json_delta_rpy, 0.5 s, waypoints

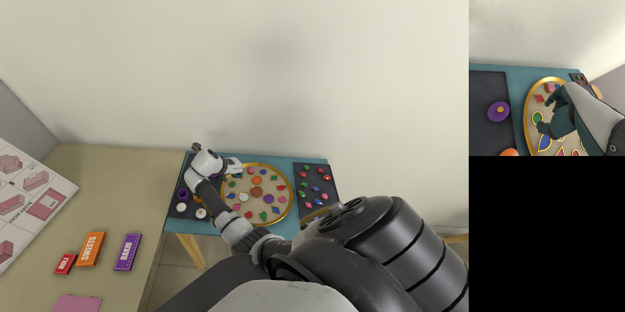R 455 -315 840, 0 0 -100, 5 -100 0, 21, tips 15 22 124, 15 72 125, 7 43 74, -10 40 66, -22 39 59. Base. Head -36 50. Camera 54 -48 1547, 52 -37 -77, -58 -81 0

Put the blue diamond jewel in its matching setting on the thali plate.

{"arm": {"position": {"x": -142.7, "y": -162.4, "z": -9.1}, "rotation": {"roll": -0.1, "pitch": 0.1, "yaw": 1.1}, "thumb": {"thumb_x": 0.1, "thumb_y": -0.1, "thumb_z": 0.0}, "index": {"index_x": -0.1, "index_y": 0.2, "index_z": -0.1}, "middle": {"middle_x": 0.0, "middle_y": 0.1, "middle_z": 0.2}, "ring": {"ring_x": 0.0, "ring_y": 0.1, "ring_z": -0.7}, "little": {"little_x": 0.2, "little_y": 0.0, "little_z": 0.0}}, "base": {"forward": 0.0, "left": 0.1, "turn_left": 0.0}}
